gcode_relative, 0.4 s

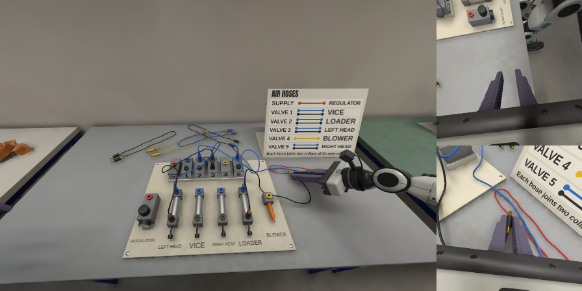R 490 -322 17, 55 46 -70, 64 -77 0, 13. L 273 464 198, -2 -34 -94, -100 0 1, 27. Base. Head -1 44. Camera 152 -1 512, 72 -1 -69, -1 -100 0

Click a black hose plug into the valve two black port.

T1 G91 G1 X0.3 Y4.9 Z44.3 A-2.9 B-2.8 C3.4 S0.5
